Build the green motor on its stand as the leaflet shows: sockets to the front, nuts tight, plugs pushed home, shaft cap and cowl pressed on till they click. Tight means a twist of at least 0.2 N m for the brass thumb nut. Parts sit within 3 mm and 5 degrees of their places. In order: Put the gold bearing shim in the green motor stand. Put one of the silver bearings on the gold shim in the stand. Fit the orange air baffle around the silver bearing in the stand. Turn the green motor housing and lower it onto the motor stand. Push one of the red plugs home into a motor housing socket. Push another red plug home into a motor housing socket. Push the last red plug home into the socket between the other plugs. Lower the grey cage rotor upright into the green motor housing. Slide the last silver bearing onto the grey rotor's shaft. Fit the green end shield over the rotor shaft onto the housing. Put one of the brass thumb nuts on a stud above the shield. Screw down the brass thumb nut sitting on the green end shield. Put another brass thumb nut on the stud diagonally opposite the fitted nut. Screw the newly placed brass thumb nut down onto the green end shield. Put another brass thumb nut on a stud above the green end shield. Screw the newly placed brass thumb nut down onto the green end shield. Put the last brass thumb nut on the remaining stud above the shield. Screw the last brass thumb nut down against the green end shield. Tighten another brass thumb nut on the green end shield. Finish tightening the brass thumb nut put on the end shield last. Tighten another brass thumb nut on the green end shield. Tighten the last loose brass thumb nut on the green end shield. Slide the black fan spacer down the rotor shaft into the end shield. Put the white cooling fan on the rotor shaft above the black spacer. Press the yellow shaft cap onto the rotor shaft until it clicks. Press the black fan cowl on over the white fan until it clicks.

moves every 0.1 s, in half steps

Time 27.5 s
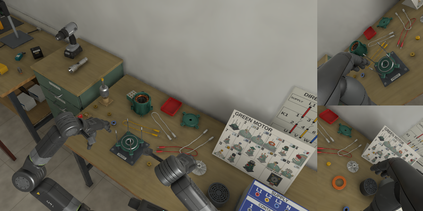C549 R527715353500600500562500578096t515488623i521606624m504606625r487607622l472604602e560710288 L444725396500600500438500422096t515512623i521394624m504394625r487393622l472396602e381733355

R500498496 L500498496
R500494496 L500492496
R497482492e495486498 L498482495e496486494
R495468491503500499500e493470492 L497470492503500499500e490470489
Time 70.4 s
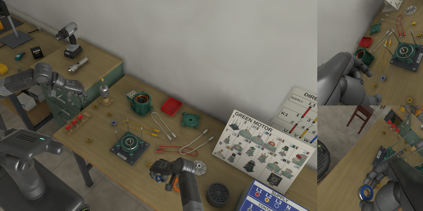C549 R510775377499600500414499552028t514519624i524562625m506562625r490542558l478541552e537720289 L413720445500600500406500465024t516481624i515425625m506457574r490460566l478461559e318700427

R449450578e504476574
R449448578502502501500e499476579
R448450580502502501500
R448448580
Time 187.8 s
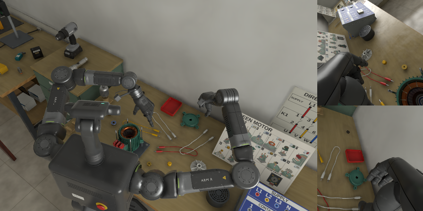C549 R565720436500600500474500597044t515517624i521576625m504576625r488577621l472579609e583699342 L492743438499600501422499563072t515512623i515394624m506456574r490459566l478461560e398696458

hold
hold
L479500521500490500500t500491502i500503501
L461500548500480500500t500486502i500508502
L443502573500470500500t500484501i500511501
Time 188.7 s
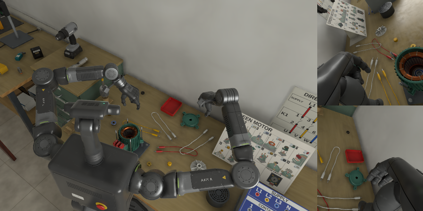C549 R565720436500600500474500597044t515517624i521576625m504576625r488577621l472579609e583699342 L473744463499600500405500530036t515487625i515416625m506456574r490459566l478461560e377697456

L431506589500460500500t500488500i500511500e441510484
L430502591500460500500t500491500i500512500e447506482
L428504590500462500500t500499499i500504499e451508482
L428504590502462501500t501482496i502519496m500500498r500500498l500500498e461506484
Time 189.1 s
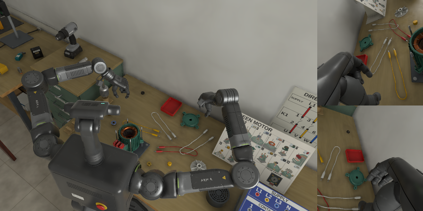C549 R565720436500600500474500597044t515517624i521576625m504576625r488577621l472579609e583699342 L458746482500600499400500502021t515477624i516427625m506456574r490459566l478461560e366699452

L430502591502460501500t500499500i500504500m500500499r500501500l501500500e467502485
L431502589502460501500t501490498i501512498m500500499l501500499
L431504589500462500500t502476491i503524491m500500497r500500498l500499498
L431504589501462498500t499505501i499496501m500500501r500500501l500500501
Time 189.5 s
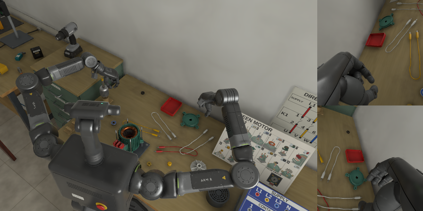C549 R565720436500600500474500597044t515517624i521576625m504576625r488577621l472579609e583699342 L444747502500600499403500474000t517459620i517448620m506456572r490460564l479461558e360701450

L431504589503462499500e491500496
L432504588502462501500l500500502
L435502585502464501500
L446504570502468501500
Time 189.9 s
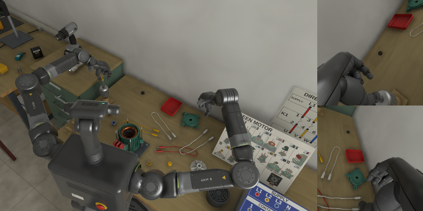C549 R565720436500600500474500597044t515517624i521576625m504576625r488577621l472579609e583699342 L430748520500600499414500449017t515475624i515431625m506456574r490460566l478461560e359702449

L460500554502476501500
L478498529
L492498507500496500500
L499498497
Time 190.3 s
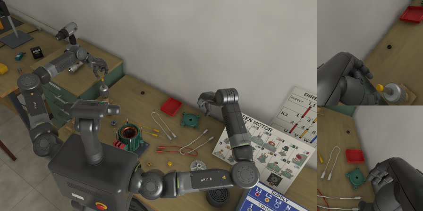C549 R565720437500600500474500597044t515517624i521576625m504576625r488577621l472579609e583699342 L426748525500600499418500442017t515476624i515431625m506456574r490460566l478461560e360702450

hold
hold
hold
L501498498
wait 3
L499522497
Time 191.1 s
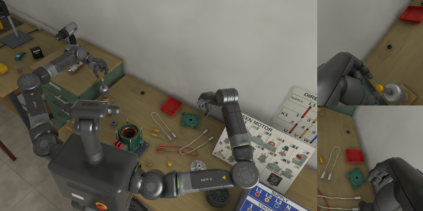C549 R565720436500600500474500597044t515517624i521576625m504576625r488577621l472579609e583699342 L426748525500600500418500442017t515476624i515431625m506456574r490460566l478461560e360702450

L496544498502500501500
L495554498e492518499
L496544498e497512501
L499526497
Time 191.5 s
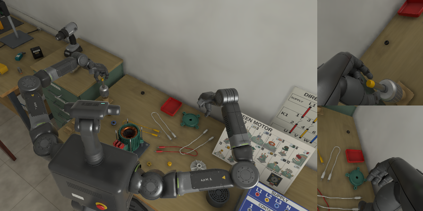C549 R565720437500600500474500597044t515517624i521576625m504576625r488577621l472579609e583699342 L426759525500600500418500442017t515476624i515431625m506456574r490460566l478461560e359706450

L501508498
hold
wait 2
L496498498
hold
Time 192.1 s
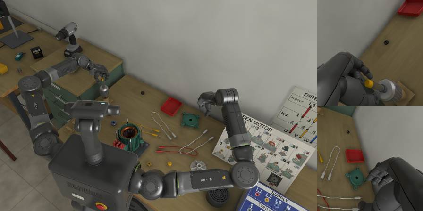C549 R565720437500600500474500597044t515517624i521576625m504576625r488577621l472579609e583699342 L426759525500600500418500442017t515476624i515431625m506456574r490460566l478461560e359706450

hold
hold
Lt501494500i500505500
hold
Lt500495500i500505500
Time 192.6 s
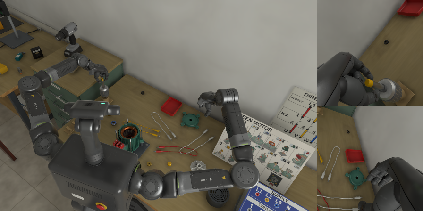C549 R565720437500600500474500597044t515517624i521576625m504576625r488577621l472579609e583699342 L425759525500600500418500442010t515471624i515435625m506456574r490460566l478461560e359706450

Lt500496500i500505500
Lt499496500i500505500
Lt500496500i501505500
Lt500496500i501505500
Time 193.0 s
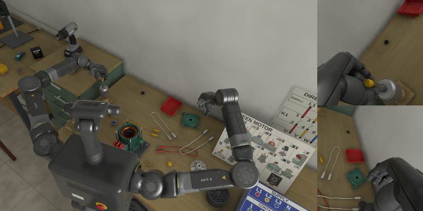C549 R565720437500600500474500597044t515517624i521576625m504576625r488577621l472579609e583699342 L425759525500600500418500442004t515467624i516440626m506456574r490460566l478461560e359706450

Lt500496500i500501500
Lt501491497i501510496r500500499
Lt503473489i505527487m500500497r500500497l501500498
Lt506459476i509541474
Lt507456473i510543471m500500497r500500497l501500497
Lm500500497r500500497
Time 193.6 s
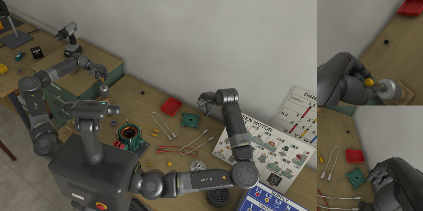C549 R565720437500600500474500597044t515517624i521576625m504576625r488577621l472579609e583699342 L425759525500600500418500442000t515463623i516441625m506456571r490460563l479461557e359706450

Li510543470m500500497r500500497l501500498
Li510544470m500500497r500500497l500500498
Lt506459475m500500497r500500497l500500498
hold
Li510545469m500500497r500499497l500499498
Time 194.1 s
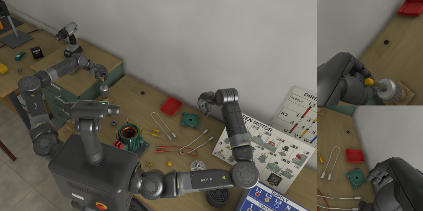C549 R565720437500600500474500597044t515517624i521576625m504576625r488577621l472579609e583699342 L425759525500600500418500442000t515462623i516441625m507456567r490460559l479460554e359706450

hold
L499494497m500500497l500499498
hold
Lm500499498r500499499l500499498
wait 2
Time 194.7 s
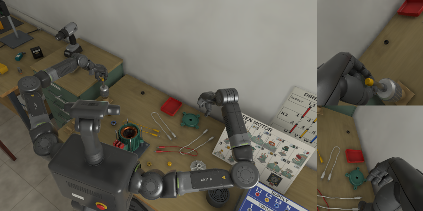C549 R565720437500600500474500597044t515517624i521576625m504576625r488577621l472579609e583699342 L425759525500600500418500442000t515462623i516441625m507455563r490458556l478458551e359706450

L499492497r499498499
hold
L499490497
L501488498
L501486498
L501482498
L499480497
L499476497
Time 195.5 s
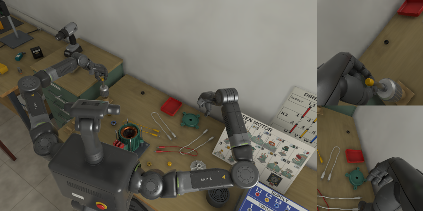C549 R565720437500600500474500597044t515517624i521576625m504576625r488577621l472579609e583699342 L425759525500600500418500442000t515462623i516441625m507455563r490457556l478458551e359706450

L500476496
L502476496
L501466498
L501462498
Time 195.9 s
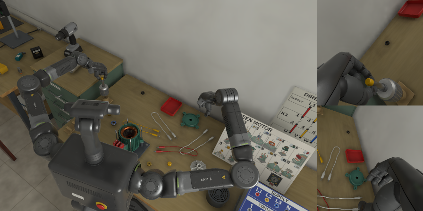C549 R565720437500600500474500597044t515517624i521576625m504576625r488577621l472579609e583699342 L425756525500600500418500442000t514462623i516441625m507455563r490457556l478458551e359705450

L502460496
L500462496
L501452498
L502448496
